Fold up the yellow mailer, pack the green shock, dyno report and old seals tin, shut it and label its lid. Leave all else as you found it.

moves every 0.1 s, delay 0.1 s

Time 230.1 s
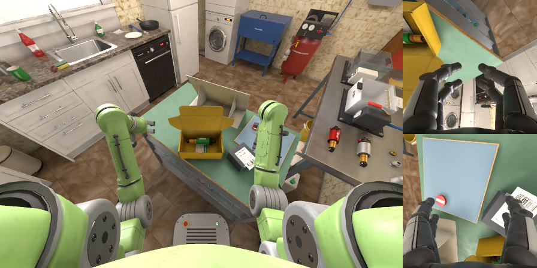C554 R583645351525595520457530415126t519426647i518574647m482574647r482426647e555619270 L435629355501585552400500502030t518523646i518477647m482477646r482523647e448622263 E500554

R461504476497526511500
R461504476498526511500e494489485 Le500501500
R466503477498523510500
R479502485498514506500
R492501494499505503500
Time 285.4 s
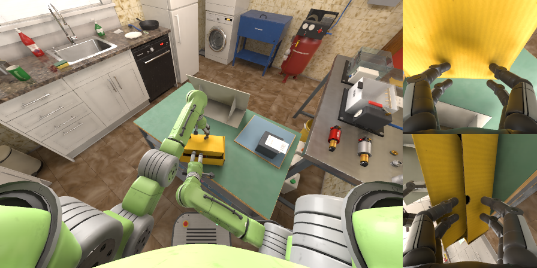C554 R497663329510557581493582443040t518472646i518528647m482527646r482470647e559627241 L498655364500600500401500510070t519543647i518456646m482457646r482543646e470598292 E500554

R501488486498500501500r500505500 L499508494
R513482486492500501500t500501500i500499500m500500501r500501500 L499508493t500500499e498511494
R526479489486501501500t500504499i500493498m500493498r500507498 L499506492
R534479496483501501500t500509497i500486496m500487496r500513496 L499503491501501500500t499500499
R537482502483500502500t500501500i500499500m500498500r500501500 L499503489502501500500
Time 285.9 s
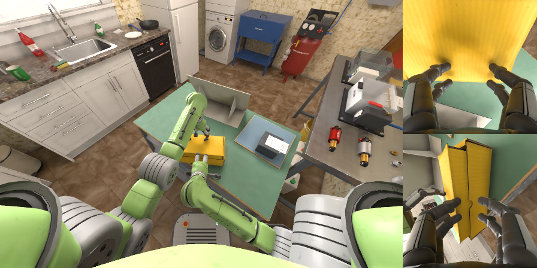C554 R504656323509568573492573433026t518478646i518521646m482521646r482478645e563624238 L498657361501600500400500510069t519543646i518457647m482457646r482543646e469600290 E500554

R539484508483500502500i500505502m500505502r500497502 L498501489503501500500
R540486511483500501500t500495502m500507502 L498502489
R540487514483500501500 L498501489502500501500
R540488516483500501500 L498502490502500501500
R542489519484501501500i500501500 L499502493
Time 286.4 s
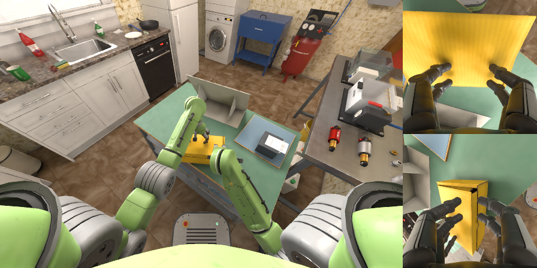C554 R525650328506588548490548413029t518477647i518522647m482523646r482477647e559617233 L497656357501600505401501510069t518543646i518458647m482457646r482543646e467603284 E500554

R543491521485501501500
R544492522486500501500 Li500499500
R542493521487500501500
R526495513492500500500
R509497504497500499500
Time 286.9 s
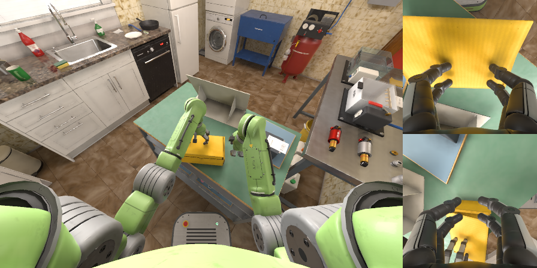C554 R547646338502597523488524404030t518477647i518523647m482523646r482477647e551610249 L497656356501600505401501510069t518543646i518458647m482457646r482543646e467603282 E500554

R501499499
hold
L499502497501500500500
L498503491504500500500i500498500
L497503484507500500500e493514476
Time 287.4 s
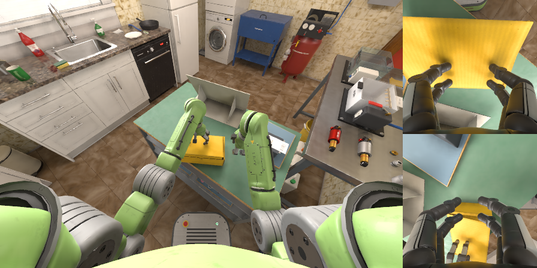C554 R548646338503597522489522403030t518477647i518523647m482523646r482477647e550610252 L497656355501600506401501510069t518543646i518458646m482457646r482543646e467604281 E500554

Re500502501 L497503480508500500500e492521471
Re500500501 L497503479508500500500e491523471
Re500498501 L498503479508500500500e491521471
L498504480508500500500i500500501
L498505485506500500500i500501501
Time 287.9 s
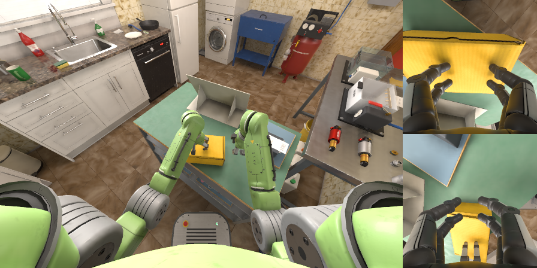C554 R548646339503597522489522403030t518477647i518523647m482523646r482477647e551610252 L496657346503598521400501510071t518543646i518456646m482457646r482543646e462613267 E500554

L498507490504500500500
L499509495
L500510497
Li500502500
hold
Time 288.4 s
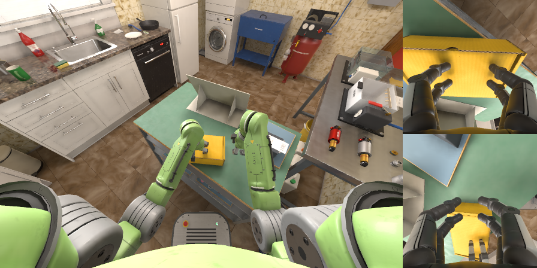C554 R548646339503597522489523403030t518477647i518523647m482523646r482477647e551610252 L495659343504597526400501510070t518543646i518457647m482457646r482543646e459616260 E500554

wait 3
R499500499
Lt501500501
hold
hold
R509498523503495501500 L500493503
R519497547505489502500 L499483508t500497500i500503500m500503500r500497500
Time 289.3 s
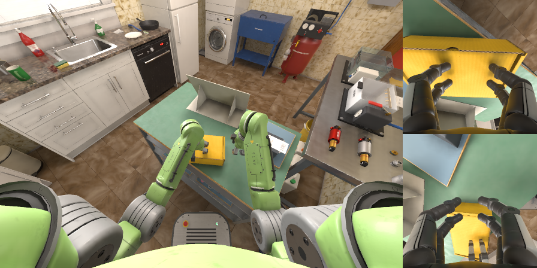C554 R548646340503597523490523403030t518477647i518523647m482523646r482477647e550610252 L495659343503597525400501510070t519543647i518457647m482457646r482543646e459616260 E500554

R524496559506487503500 L491477514498500501500t500492500i500508500m500509500r500491500
R525496559507487503500 L479479516494500501500t500488500i500512500m500512500r500488500e503489522
R525495557508487503500 L465482519490499501500t500488500i500512500m500512500r500488500e500488529
R527495553509486503500 L454483520488500501500t500487499i500512500m500512500r500488500e497482535
R535495540509486503500e510496521 L448483521486500501500t500487499i500512500m500512500r500488500e493475538
